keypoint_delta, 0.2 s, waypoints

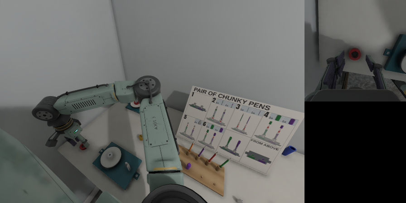R -369 502 267, 1 100 0, 96 -1 -28, 60. Base. Camera 1345, 0 64 77, 100 0 0

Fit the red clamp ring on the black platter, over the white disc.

R501505501498499499498501499 B500500500
